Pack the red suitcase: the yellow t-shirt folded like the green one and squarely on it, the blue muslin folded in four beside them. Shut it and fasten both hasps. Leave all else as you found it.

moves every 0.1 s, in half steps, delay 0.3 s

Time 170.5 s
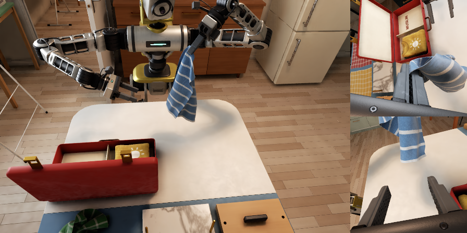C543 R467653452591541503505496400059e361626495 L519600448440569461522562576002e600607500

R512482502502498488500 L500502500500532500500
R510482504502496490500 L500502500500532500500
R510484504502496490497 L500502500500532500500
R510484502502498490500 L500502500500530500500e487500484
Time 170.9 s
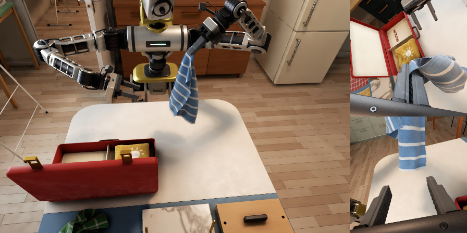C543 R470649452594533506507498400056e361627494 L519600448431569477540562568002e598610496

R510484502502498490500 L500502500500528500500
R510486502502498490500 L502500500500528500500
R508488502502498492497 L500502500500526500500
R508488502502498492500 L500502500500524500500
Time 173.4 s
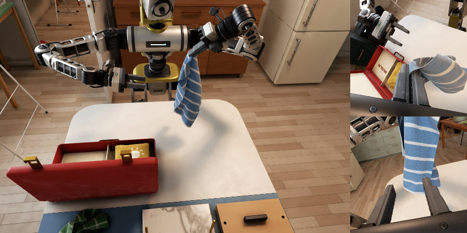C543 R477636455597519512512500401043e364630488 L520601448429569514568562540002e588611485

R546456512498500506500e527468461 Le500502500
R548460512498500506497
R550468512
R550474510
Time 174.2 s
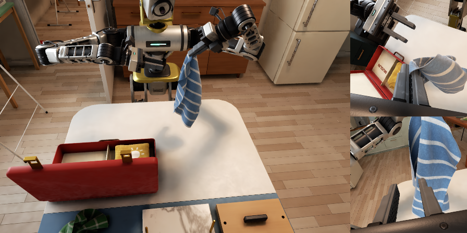C543 R497619461596526512512500401031e377619473 L519601448429569514568562540002e589611485

hold
hold
hold
hold
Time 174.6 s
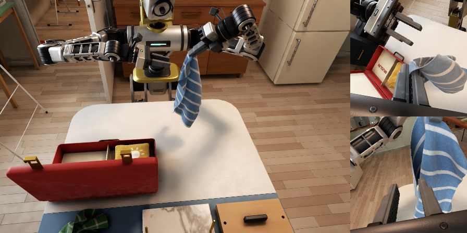C543 R501617461596526511512500401031e379617471 L519601448429569514568562540002e589611485

R510498508
R522494515e512478492
R530496513502502500500e520472489
R534500507e527474485
R538504505500500500500 L500500500
R538508505
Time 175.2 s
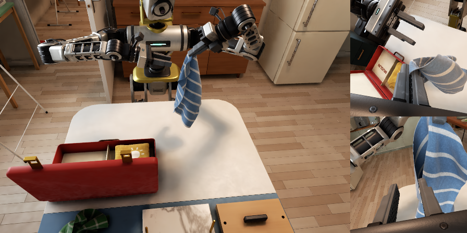C543 R504617463596526511512500401031e381614469 L520601448429569514568562540002e589612485

R536510505
R528510503
R516508501
hold
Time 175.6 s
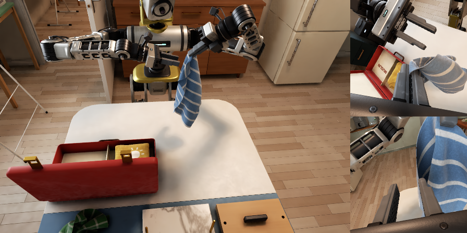C543 R512618464596526511511500401031e388610465 L520601448429569514568562540002e589612485

R500500500
hold
hold
R498510502
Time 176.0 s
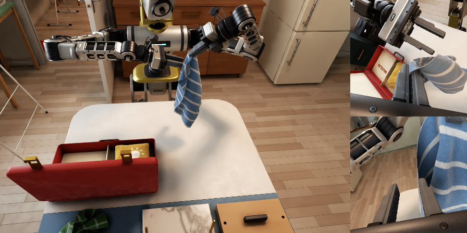C543 R515619465596526511511500401031e390609464 L520601448429569514568562540002e589612485

R496520502
R494528502
R494534502
R494536502500498500500
R494536502
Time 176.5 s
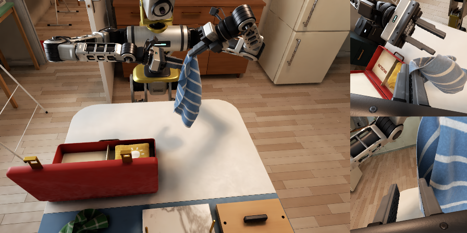C543 R514623465596526511511500401031e389611464 L520601448429569514568562540002e589612485

R494536502e490514502
R494534502
R494530502
R494526502
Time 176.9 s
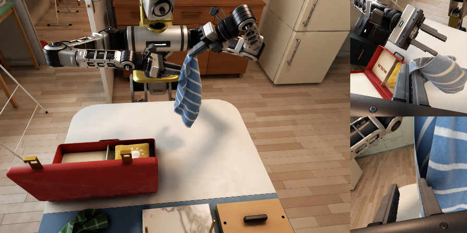C543 R513632465596526512512500401031e388616464 L520601448429569514568562540002e589612485

hold
R500504500
hold
hold
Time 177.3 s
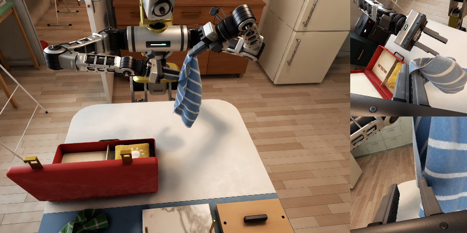C543 R512636466596526512512500401031e387619464 L520601448429569514568562540002e589612485

hold
hold
hold
hold
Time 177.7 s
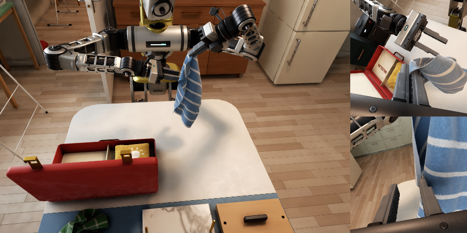C543 R512636466596526512512500401031e387619464 L520601448429569514568562540002e589612485

hold
R490494498
R480486495
R480480495
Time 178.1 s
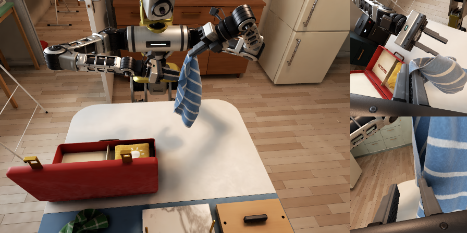C543 R512636466596526512512500401031e387619464 L520601448429569514568562540002e589612485

R486476496
R496472496
R502464494
R506460496
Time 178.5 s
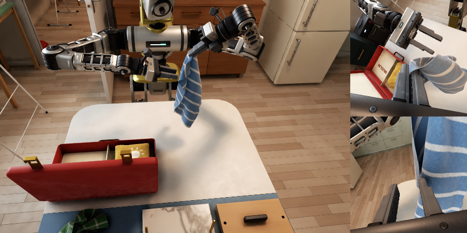C543 R508632465596526512512500401031e384620466 L520601448429569514568562540002e589612485

R508460494
R512462494
R518468497e520470493
R526478497
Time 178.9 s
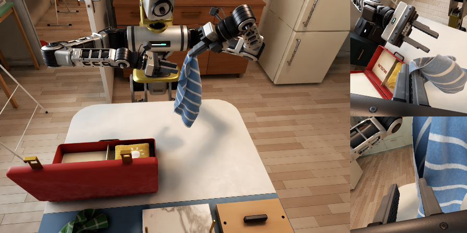C543 R509623463596526512512500401031e385616466 L520601448429569514568562540002e589612485

R532488501
R534496501
R532504503
R528506503
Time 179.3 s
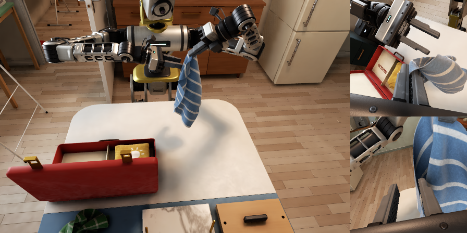C543 R514619463596526512512500401031e390611463 L520601448429569514568562540002e589612485

R524508503
R514506502
hold
hold
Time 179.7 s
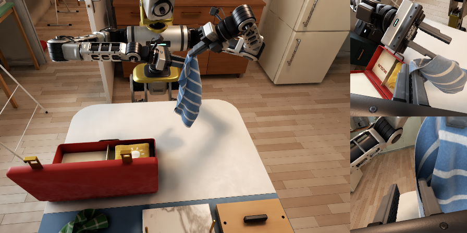C543 R521620464596526512512500401031e396608461 L520601448429569514568562540002e589612485

hold
hold
hold
hold
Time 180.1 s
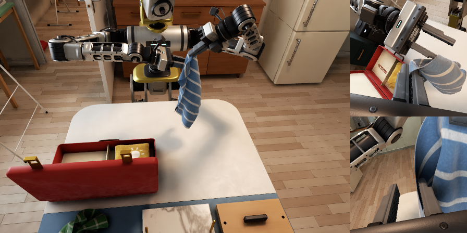C543 R521620464596526512512500401031e397608461 L520601448429569514568562540002e589612485

hold
hold
hold
hold
hold
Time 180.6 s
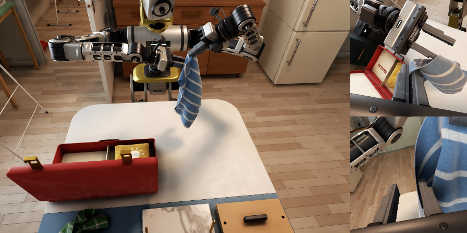C543 R521620464596526512512500401031e396607461 L520601448429569514568562540002e589612485

hold
hold
hold
hold
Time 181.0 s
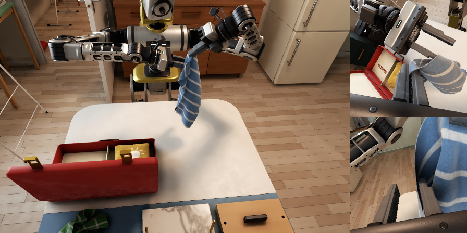C543 R521620464596526512512500401031e396607461 L520601448429569514568562540002e589612485

hold
hold
hold
hold
R498510500
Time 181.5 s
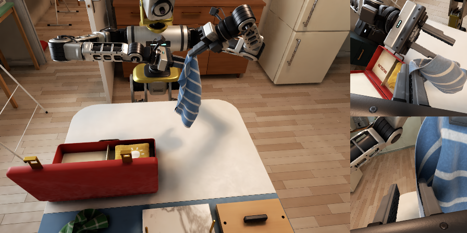C543 R521620464596526512512500401031e396608461 L520601448429569514568562540002e589612485

R496520498498502500500
R494528498
R492532500
R488536498
R488536498
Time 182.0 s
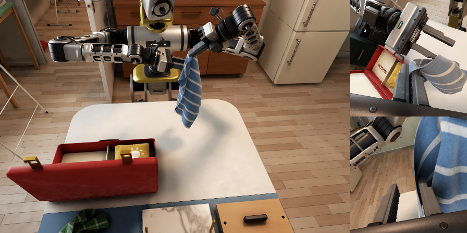C543 R521623464596526511511499401031e396609461 L520601448429569514568562540002e589612485

R488534500
R488530500
R488526500
R490522500
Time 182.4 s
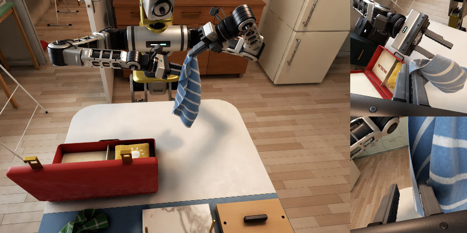C543 R518631463596526511511499401031e393614461 L520601448429569514568562540002e589612485

R494514500
hold
hold
hold
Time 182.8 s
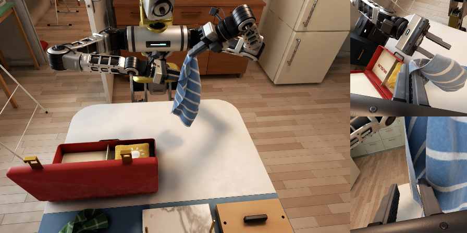C543 R516636463596526511511500401031e391618461 L520601448429569514568562540002e589612485

hold
hold
hold
hold
hold
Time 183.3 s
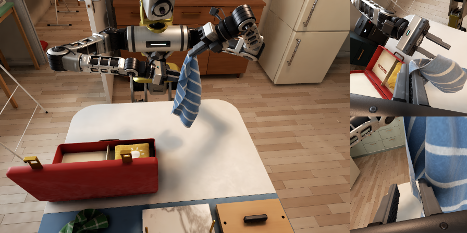C543 R516636463596526511511499401031e391618461 L520601448429569514568562540002e589612485

hold
hold
hold
R504502498
